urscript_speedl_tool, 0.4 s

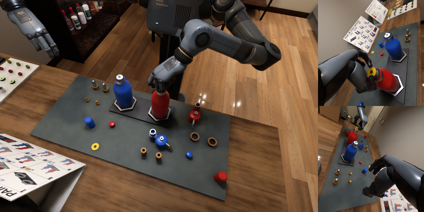R -399 397 513, 0 100 0, 68 0 -73, 54, tips 17 11 124, 27 82 125, 6 82 125, -13 41 66. L 30 469 403, 0 100 1, 87 0 48, 12, tips 17 -26 108, 26 -65 109, 6 -44 65, -13 -42 58. Base. Camera 704, 3 83 55, 100 -4 0

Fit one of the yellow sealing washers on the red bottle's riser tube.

speedl(in_tool([0.000, 0.000, 0.000, 0.00, 0.00, 0.00]), a=5) # right
rq_move(110) # right
set_thumb([0.000, 0.000, 0.000]) # right
set_index([0.000, 0.000, 0.000]) # right
set_middle([0.000, 0.000, 0.000]) # right
set_ring([0.000, 0.000, 0.000]) # right
speedl(in_tool([0.000, -0.001, 0.013, 0.00, 0.00, 0.00]), a=5) # left
rq_move(255) # left
set_thumb([0.000, 0.000, 0.000]) # left
set_index([0.000, 0.000, 0.000]) # left
set_middle([0.000, 0.000, 0.000]) # left
set_ring([0.000, 0.000, 0.000]) # left
set_base([0.000, 0.000, 0.000])
